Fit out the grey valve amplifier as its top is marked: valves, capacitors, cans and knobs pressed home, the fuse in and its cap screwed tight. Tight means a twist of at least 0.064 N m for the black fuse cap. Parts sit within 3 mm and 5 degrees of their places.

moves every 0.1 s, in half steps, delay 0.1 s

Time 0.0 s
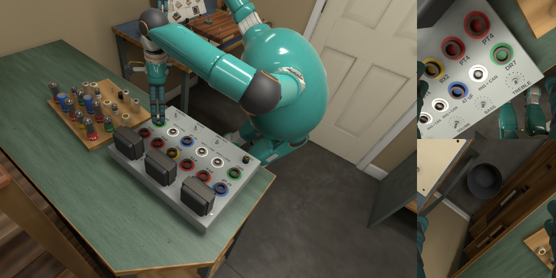C547 R461596518500600500512500401126t500425646i512574647m488574647e509562569 L475623394500600500487500599126t500575645i512426647m488426647e536578354

hold
R500494500e492506502 L500494500
R503478499e479514504 L502478501e493506496
R503462502499500502500e475508503 L502462501499500502500e490504494
R502450501e478498498 L501450498e490492497
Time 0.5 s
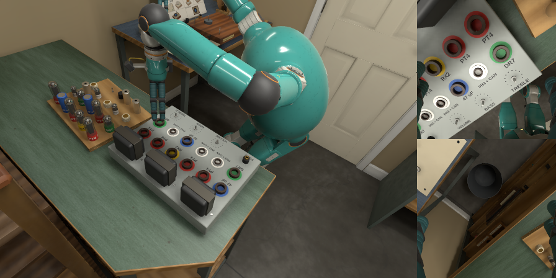C547 R462591518500600500512500401126t500425646i512574647m488574647e506564569 L475618394500600500487500599126t500575645i512426647m488426647e535578353

R503442499501500503500e484482492 L502440501501500503500e495480501
R504444500e498464492 L502444501e497474505
R503450499e509456493 L503452499e501466505
R502456501500500500500e510456494 L502456501e502466508
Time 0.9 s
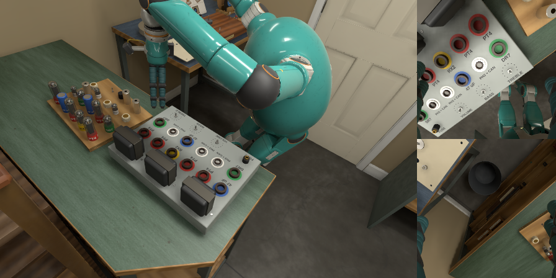C547 R463579518498600500512500401126t500425646i512574647m488574647e505557568 L476606394498600500487499599126t500575645i512426647m488426647e534572354

R500460500e510460494 L500460500e502468508
R500462500e511460493 L500464500e504470509
R498470499e510466492 L498470499e504474512
R494482499499500497500e511470490 L498482499e505476515
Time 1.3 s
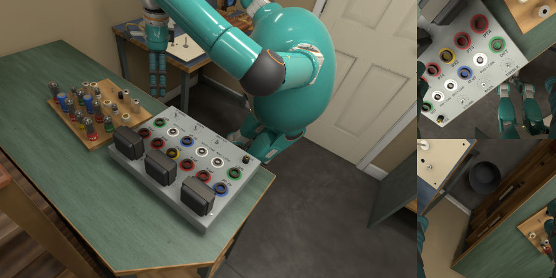C547 R463571518498600500512500401126t500425646i512574647m488574647e507549566 L476597394499600500487499599126t500575645i512426647m488426647e535566356

R489498498500500496500e506480490 L496500500499500497500e499492513
R491512499 L496514500500500496500e493508508
R494516499 L496516500
hold
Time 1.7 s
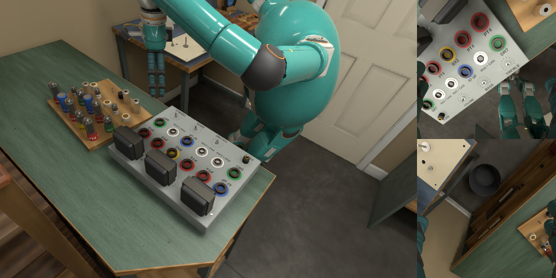C547 R461572518501600500512500401126t500425646i512574647m488574647e508547564 L474599394501600501487500599126t500575645i512426647m488426647e534566358

hold
hold
B501500503
B503501511
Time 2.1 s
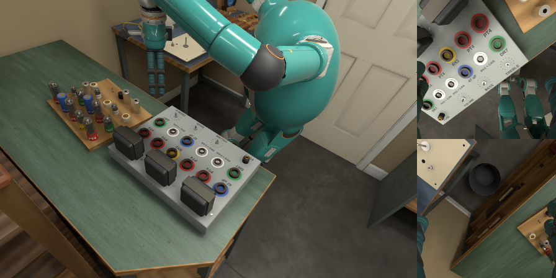C547 R461571517500600500513500401126t500425646i512574647m488574647e508546564 L475598394501600501487500599126t500575645i512426647m488426647e535565357

B506501523
B509502535
B513502546
B515503555
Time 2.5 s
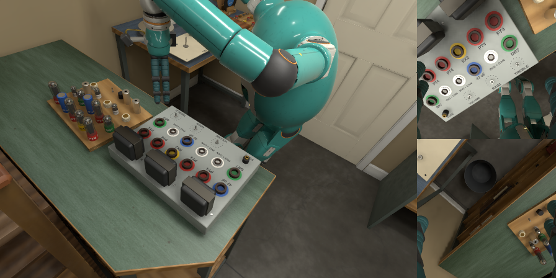C547 R454571504500600500522500402126t500425646i512574647m488574647e496546555 L480598382500600500477500597126t500575645i512426647m488426647e543565351

B517503563
B519504569
B520505574
B521505577
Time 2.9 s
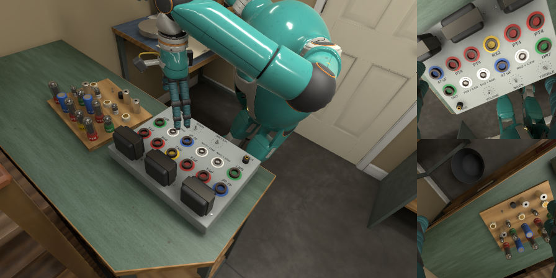C547 R444571472500600500541500409126t500425646i512574647m488574647e474546531 L493598358500600501458500591126t500575645i512426647m488426647e561565341

B521505579
B521505579
B520504576
B519504572
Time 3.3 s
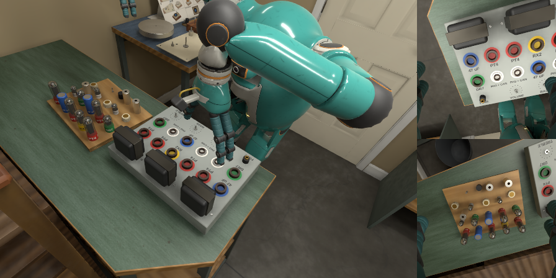C547 R440571434500600500561500421126t500425646i512574647m488574647e456546499 L515598335500600501438499578126t500575645i512426647m488426647e585565335

B518504567
B516504560
B514503552
B511502541
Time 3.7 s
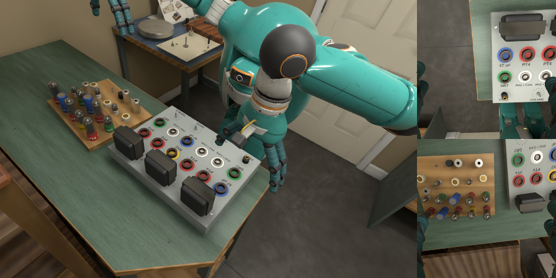C547 R443571404500600500575500434126t500425646i512574647m488574647e448546471 L535598321500600501425499566126t500575645i512426647m488426647e604565333

B508501530
B505501519
hold
hold
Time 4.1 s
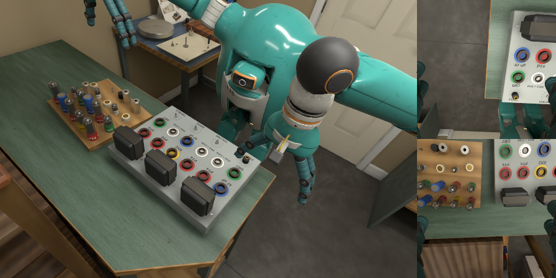C547 R446571395500600500579500439126t500425646i512574647m488574647e446546461 L543598317500600501420499561126t500575645i512426647m488426647e611565334

hold
hold
hold
hold
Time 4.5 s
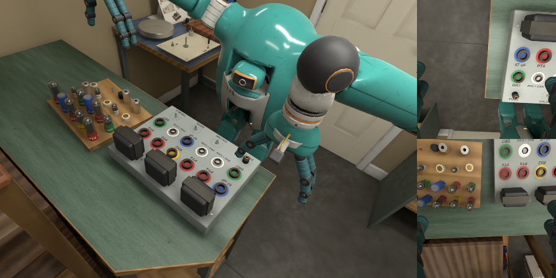C547 R446571395500600500579500438126t500425646i512574647m488574647e446546461 L543598317500600501421500561126t500575645i512426647m488426647e611565334

hold
hold
R494504499500498500500t500504500i500496500m500496500 L508500502
R484514495500494500500t500512500i500488500m500488500e501498503 L519500504e523490504
R476536493500492500500e498498511 L535500507e542482508
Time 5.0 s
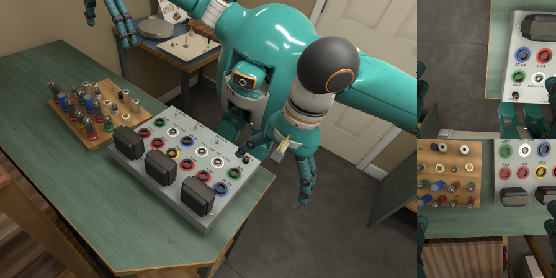C547 R445572395500600500580500439126t500427646i512571647m488571647e446546461 L544598318500600501421500561126t500575645i512426647m488426647e613564334

R472554493500490500500t500510499i500489499m500489499e494502515 L549498511e555476514
R466576491500488500500t500507499i500490499m500490499e487520511 L565500513e569478518
R462584489500488500500t500506500i500489500m500489500e481534508 L574500516
R460590490500488500500t500506500i500488500m500488500e481538505 L580500518
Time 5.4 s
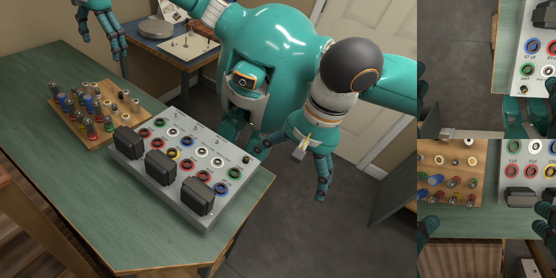C547 R438585393500600500584500446099t500441645i512556646m488556646e443550463 L555598320500600500420500561126t500575645i512426647m488426647e627560338

R459592487500486500500t500506500i500487500m500487500 L588500517
R461588488497486501500t500508500i500490500m500490500 L589498518
R461592488497488501500t500508500i500495500m500495500 L589500518
R460590490500488500500t500509500i500497500m500497500 L583500517
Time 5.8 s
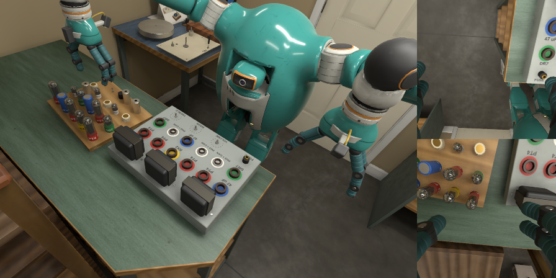C547 R430605391500600500589500455078t500448645i512543646m488543646e440559463 L574598324500600500421500561126t500575645i512426647m488426647e645560345

R461590488500486500500t500505500i500499500m500499500 L577498516
R462588489499488502500t500504500i500493500m500493500 L568500515
R467582489499488502500t500501500i500499500m500499500 L557500513
R475566492500492500500t500503500i500498500m500498500 L540500507
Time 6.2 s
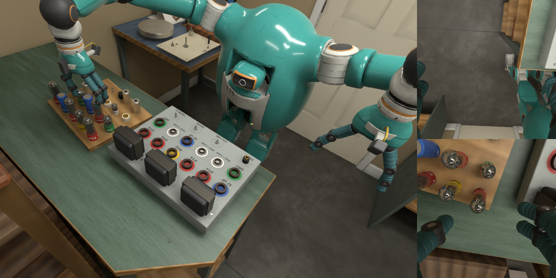C547 R421624388500600500593500463067t500455646i512539647m488539647e438569460 L590598327500600501421499561126t500575645i512426647m488426647e658560354

R482548494500494500500t500503500i500502500m500502500 L525500505
R492524498i500502500m500502500 L511500502
hold
hold
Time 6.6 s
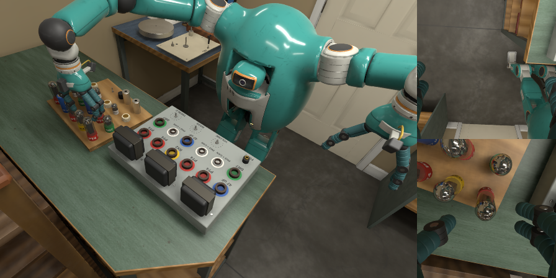C547 R418633387500600500594500467065t500458645i512540647m488540647e437572459 L594598328500600501421499561126t500575645i512426647m488426647e660560357

L500500500
R500504500t500504500i500496500m500496500
R497520498t500505500i500495500m500495500
R493536496t500505500i500495500m500495500
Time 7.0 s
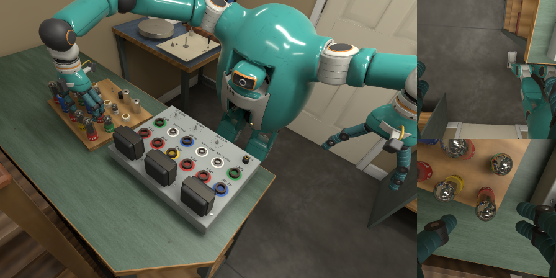C547 R418633388500600500594500467063t500459646i512539647m488539647e437573459 L594598328500600501421500561126t500575645i512426647m488426647e660560357

R495542497t500505500i500495500m500495500
R499536497t500505500i500495500m500495500
R501528498t500505500i500495500m500495500
R501520498t500505500i500495500m500495500
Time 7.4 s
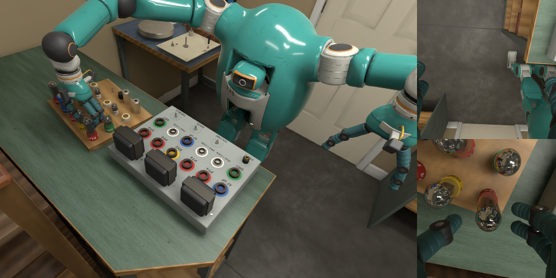C547 R417641387500600500594500467051t500465646i512533647m488533647e437577458 L594598328500600501421500561126t500575645i512426647m488426647e660560357

R500512500t500505500i500495500m500495500
Rt500505500i500495500m500495500
Rt500505500i500495500m500495500
Rt500505500i500495500m500495500
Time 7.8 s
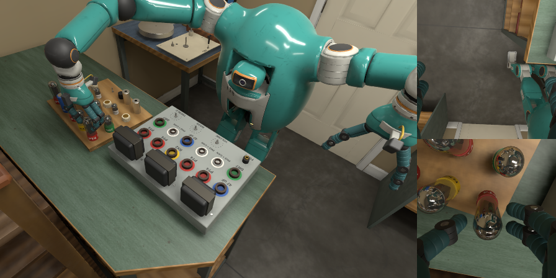C547 R417644387500600500594500467040t500471646i512528647m488528647e437578458 L594598328500600501421500561126t500575645i512426647m488426647e660560357

Rt500505500i500495500m500495500
Rt500505500i500495500m500495500
Rt500505500i500495500m500495500
Rt500505500i500495500m500495500
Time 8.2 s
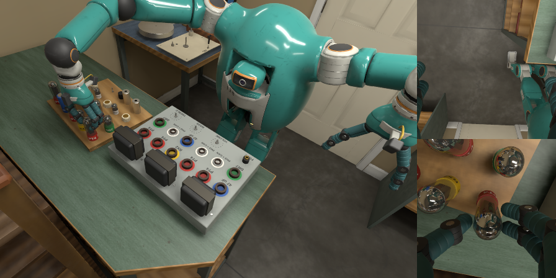C547 R417643387500600500594500467028t500477646i512522647m488522647e437578458 L594598328500600501421500561126t500575645i512426647m488426647e660560357

Rt500505500i500495500m500495500
Rt500501500i500499500m500495500
Rt500504498i500497499m500497499
Rt500515494i500488496m500490496
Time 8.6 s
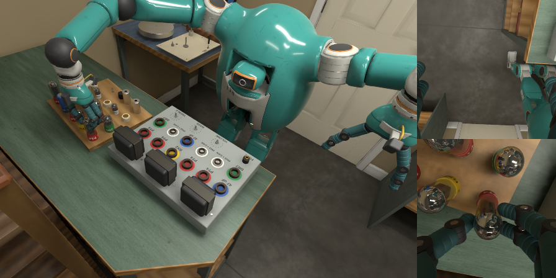C547 R417643387500600500594500467023t500479646i512520647m488518647e437578458 L594598328500600501421500561126t500575645i512426647m488426647e660560357

Rt500525489i500481493m500483493
Rt500521491i500484494m500485494
R500496500i500484494
R500478500e502482504
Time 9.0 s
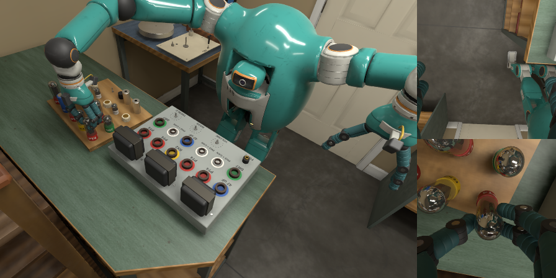C547 R417643387500600500594500467020t500482645i512519647m488518646e437578458 L594598328500600501421500561126t500575645i512426647m488426647e660560357

R500452500
R502424501
R502404501
R507396497t500522490i500481493m500483493
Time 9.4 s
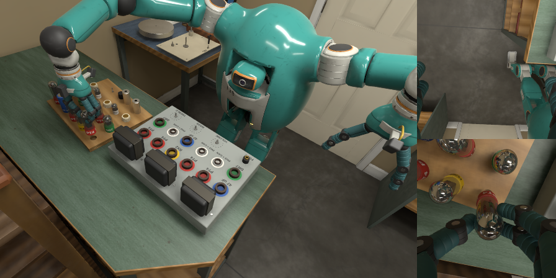C547 R417631387500600500594500467020t500482645i512519647m488518646e438570459 L594598328500600501421500561126t500575645i512426647m488426647e660560357

R516400493500502500500t500524488i500479491m500481492e515454490
R544418482500504500500t500527486i500477490m500479491e516458484
R571438470500508500500e517466480
R590468463501508498500e517480475
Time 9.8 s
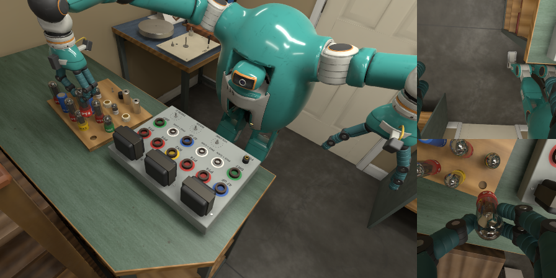C547 R424612384500600500593500464019t500482645i512519646m488517646e441562456 L594598328500600501421500561126t500575645i512426647m488426647e660560357

R596484460500510500500t500526487e517484471
R602492458498510499500e519488467
R602502458499510497500e521494461
R602498458498510499500e525492454
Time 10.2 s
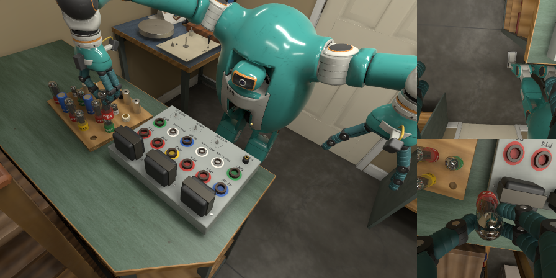C547 R445608375500600499591499458019t500482645i512519646m488517646e445559449 L594598328500600501421500561126t500575645i512426647m488426647e660560357

R602504458501510498500e529494452
R602500458501510498500e534492451
R602500458498510499500e538492448
R602500458498510499500e542494448
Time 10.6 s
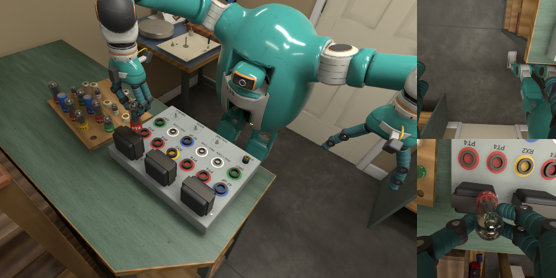C547 R467609366501600499587499451019t500482645i512519646m488517646e452558438 L594598328500600501421500561126t500575645i512426647m488426647e660560357

R602500458498510499500e547494449
R602500458499510497500e553496446
R600502457499510497500e558498446
R600510457498510499500e562500446
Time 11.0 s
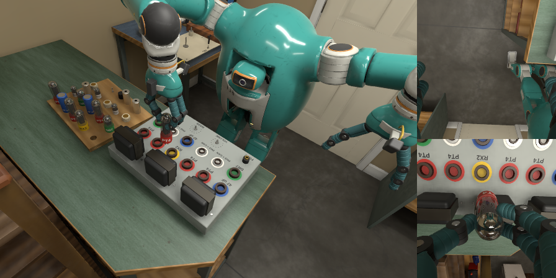C547 R489609357502600499583498445019t500482645i512519646m488517646e464557426 L594598328500600501421500561126t500575645i512426647m488426647e660560357

R598522461500510500500
R581542467500508500500
R559562475498506499500
R534566486
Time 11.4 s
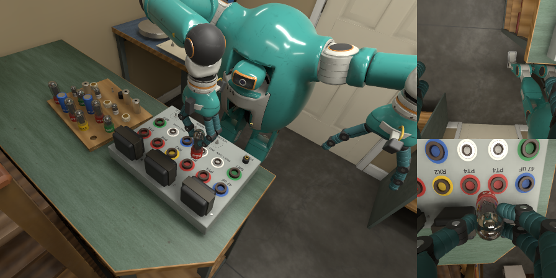C547 R508615349502600498579498439019t500482645i512519646m488517646e475561416 L595598328500600501421500561126t500575645i512426647m488426647e660560357

R512554496
R503532499
R500512500
hold
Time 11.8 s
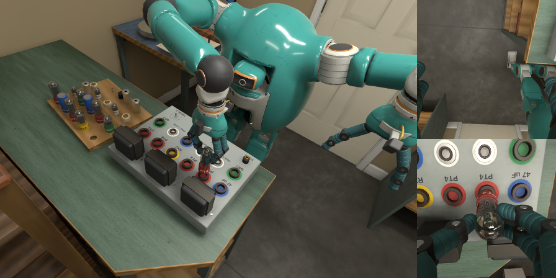C547 R511625348502600498579497439019t500482645i512519646m488517646e475565415 L594598328500600501421500561126t500575645i512426647m488426647e660560357

hold
R500508500
R502518501e498502499
R502522501e498504499
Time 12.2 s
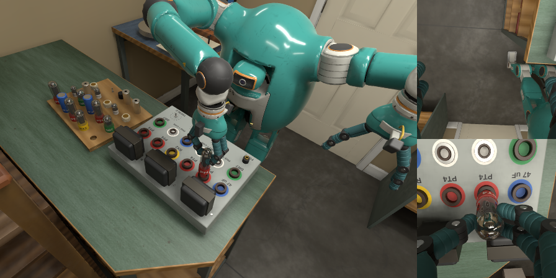C547 R511627348502600498579497439019t500482645i512519646m488517646e475566415 L594598328500600501421500561126t500575645i512426647m488426647e660560357

R500520500e498506499
R500518500
R500522500
R500528500
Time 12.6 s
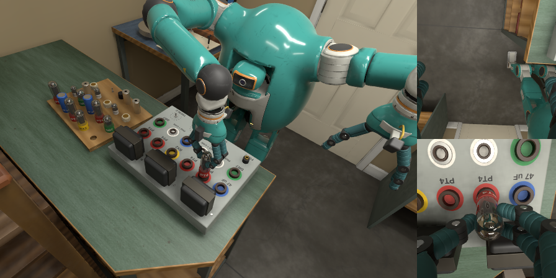C547 R511630348502600497579497439019t500482645i512519646m488517646e475567415 L595598328500600501421500561126t500575645i512426647m488426647e660560357

R500532500
R499530502
R499520502
R499510502
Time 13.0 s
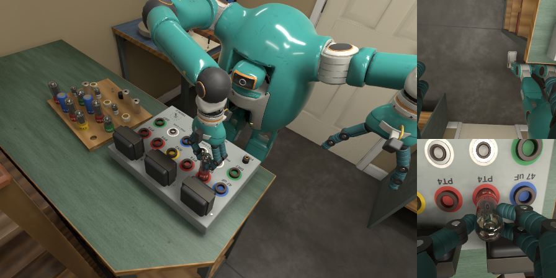C547 R511632348502600497579496438018t500482644i512519646m488517646e475568415 L594598328500600501421500561126t500575645i512426647m488426647e660560357

R500500500
R500500500
hold
hold
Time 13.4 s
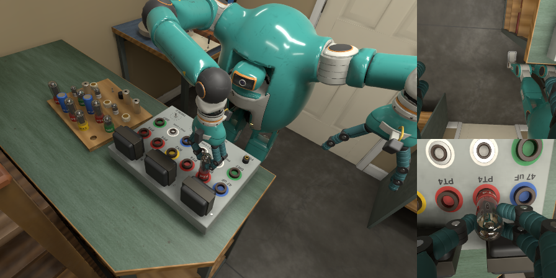C547 R511631348502600498579497439019t500482644i512519646m488517646e475568414 L594598328500600501421500561126t500575645i512426647m488426647e660560357

hold
R500500500t500521491i500483494m500484494
R500498500t500507497i500494498m500494498
Rt500499500i500501500m500501500
Rt500498500i500502500m500502500
R499494502t500497500i500503500m500503500
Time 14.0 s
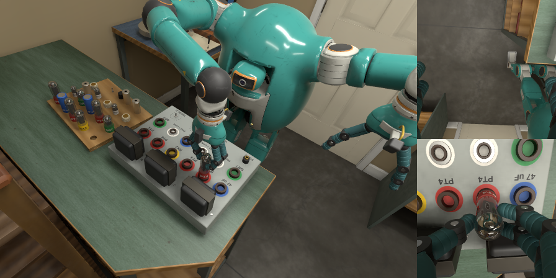C547 R511631348502600498579497439023t500480645i512521647m488519646e475567414 L594598328500600501421500561126t500575645i512426647m488426647e660560357

R500488500t500496500i500504500m500504500
R500470500t500488500i500512500m500512500
R499454502i500509500m500512500
R485446510m500508500
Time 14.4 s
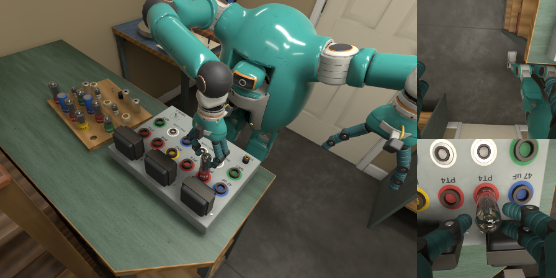C547 R511625348502600498579497439042t500470645i512530647m488529647e475565415 L594598328500600501421500561126t500575645i512426647m488426647e660560357

R470450519e479468523
R446468535t500499501i500501500e456474539
R422488549e434486552
R411506556
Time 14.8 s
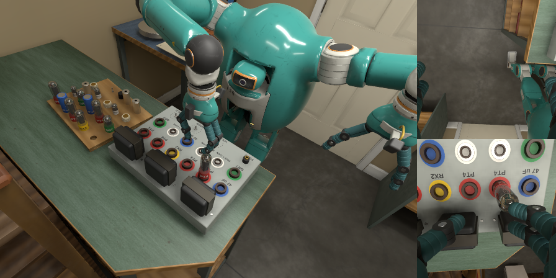C547 R500618355502600497579497439047t500467646i512532647m488532647e466559423 L595598328500600501421499561126t500575645i512426647m488426647e660560357

R410512558502500501500
R410512558
R410516558502500501500e443506568
R410518558e449504570
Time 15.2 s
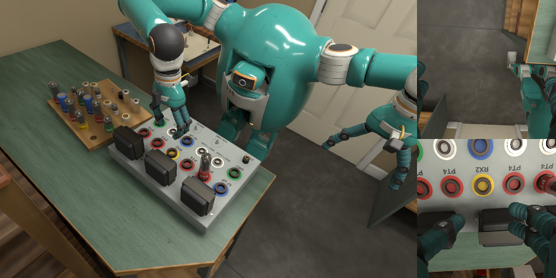C547 R481621368501600498579498439047t500467646i512532647m488532647e451561437 L594598328500600501421499561126t500575645i512426647m488426647e660560357

R410516558
R409518560
R408514557502500501500
R409514555e470506566
